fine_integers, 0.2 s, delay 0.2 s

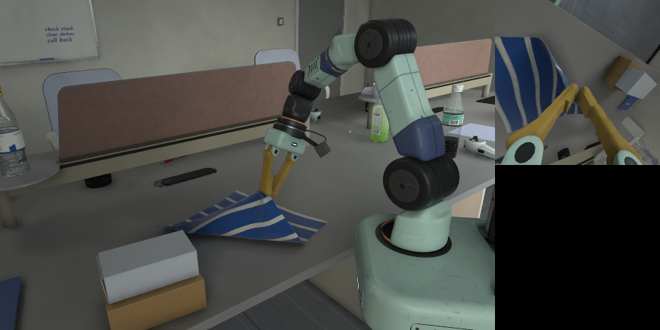R 319 -126 140, 30 31 -90, 54 73 43, 2. Camera 212 584 471, 19 -91 -36, -98 -19 -4
31895,-12631,13993,9292,27385,5870,179

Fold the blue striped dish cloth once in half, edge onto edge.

30829,-14562,14865,9044,27109,6369,491
